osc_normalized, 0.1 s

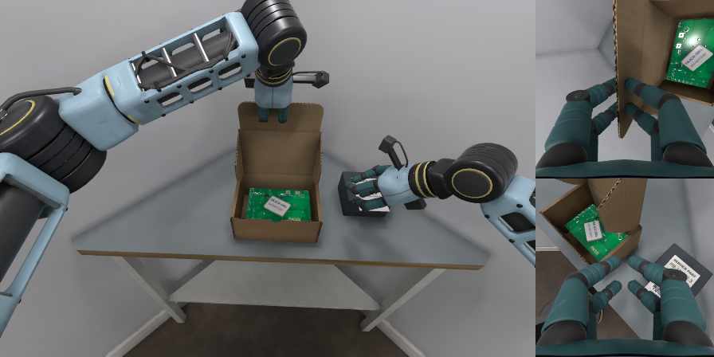R 495 -174 187, 47 48 -74, 72 -70 0, 8, tips 19 -12 131, 19 12 131, -19 12 131, -19 -12 131. L 602 15 315, 55 0 -83, -83 1 -55, 0, tips 19 6 130, 19 -8 131, -19 -8 131, -19 7 130. Base. Head 3 47. Camera 132 3 601, 68 4 -73, 5 -100 0

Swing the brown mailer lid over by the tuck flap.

[-0.002, -0.001, 0.001, 0.000, 0.000, 0.000, 0.85, 0.000, 0.000, 0.000, 0.000, 0.000, 0.000, 0.000, 0.000, 0.000, 0.000, 0.000, 0.000, -0.033, -0.004, -0.039, 0.011, -0.114, 0.002, 1.00, 0.000, 0.000, 0.000, 0.000, 0.000, 0.000, 0.000, 0.000, 0.000, 0.000, 0.000, 0.000, 0.000, 0.000, 0.000, 0.000, 0.000]
